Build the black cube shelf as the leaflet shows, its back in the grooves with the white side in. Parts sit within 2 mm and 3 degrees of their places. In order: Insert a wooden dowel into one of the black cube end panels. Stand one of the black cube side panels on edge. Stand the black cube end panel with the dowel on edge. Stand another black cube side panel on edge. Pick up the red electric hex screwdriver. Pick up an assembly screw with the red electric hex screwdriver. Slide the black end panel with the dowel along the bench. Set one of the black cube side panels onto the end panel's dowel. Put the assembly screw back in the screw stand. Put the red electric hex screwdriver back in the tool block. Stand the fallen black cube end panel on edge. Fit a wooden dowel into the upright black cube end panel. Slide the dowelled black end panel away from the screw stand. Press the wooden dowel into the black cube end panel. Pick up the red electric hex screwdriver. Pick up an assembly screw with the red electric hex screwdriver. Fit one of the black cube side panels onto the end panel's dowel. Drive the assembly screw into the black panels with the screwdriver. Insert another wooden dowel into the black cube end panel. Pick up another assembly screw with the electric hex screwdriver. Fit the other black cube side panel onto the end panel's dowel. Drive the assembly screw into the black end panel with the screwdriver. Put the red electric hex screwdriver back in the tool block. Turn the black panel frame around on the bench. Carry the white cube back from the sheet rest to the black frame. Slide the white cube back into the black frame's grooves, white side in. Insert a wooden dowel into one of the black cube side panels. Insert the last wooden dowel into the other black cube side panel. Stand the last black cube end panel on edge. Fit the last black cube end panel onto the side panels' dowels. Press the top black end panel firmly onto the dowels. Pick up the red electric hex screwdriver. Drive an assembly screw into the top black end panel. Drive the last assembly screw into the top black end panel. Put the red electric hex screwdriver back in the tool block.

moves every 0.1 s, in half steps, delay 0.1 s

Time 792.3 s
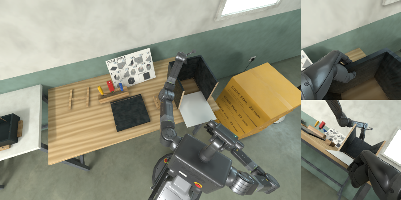C560 R610817368454568557464427558000t521544580i518548625m506543575r490540566l477539560e684792263 L571755495541590510522501402014t515468624i521439626m504439625r487441622l473439609e526753406

Lt502483494i500510497m500504498r501504498l500502500
Lt504466483i499519492m500509495r501507497
Lt507455472i499525488m500514493r501508497l500502499
Lt506457473
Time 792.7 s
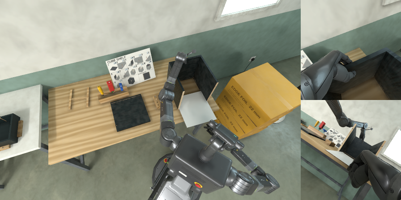C560 R610817368454568557464427558000t521544580i518548625m506543575r490540566l477539560e684792263 L571755495541591510522501402010t515465624i521440625m504441625r488442622l473443609e526753406

Lt506457474i500525489l501503499
hold
hold
Lt507457473i501525488
hold
L500496497
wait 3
R495498509502498501500
R492498522
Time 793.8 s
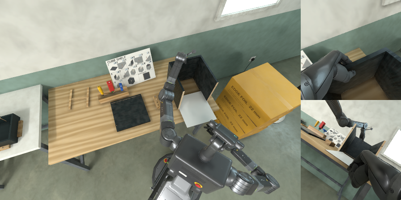C560 R610817368454568557464427558000t521544580i518548625m506543575r490540566l477539560e684792263 L571755495541590510521501402009t515464624i520441625m502441625r488442622l472444609e526754406

R490498535
R488498544501498498500
R484498549
R483498550
